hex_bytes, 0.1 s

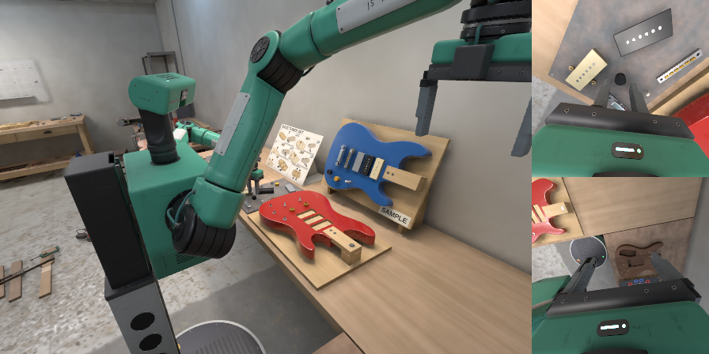R 270 112 347, 0 100 0, 49 0 -87, 110. L -102 609 1175, 0 100 0, 85 0 -53, 35. Base. Camera 655, -3 41 91, 100 6 0

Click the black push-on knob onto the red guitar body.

8008008008008008000008017FF868800800800AF5800800800
